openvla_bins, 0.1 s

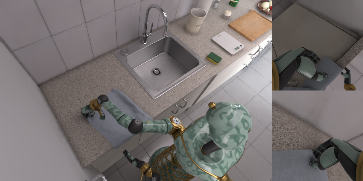R -279 147 999, -8 52 85, -100 -3 -8, 17, tips 12 21 105, 18 50 105, 4 50 105. L -53 358 967, -61 -78 -15, 42 -15 -90, 42, tips 13 -13 105, 17 -67 105, 4 -67 105. Camera 1867, 5 -52 -85

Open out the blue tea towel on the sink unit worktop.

128 128 128 128 128 128 22 128 129 128 128 127 128 128 127 128 128 128 128 128 128 128 131 128 128 128 128 128 128 128 128 128
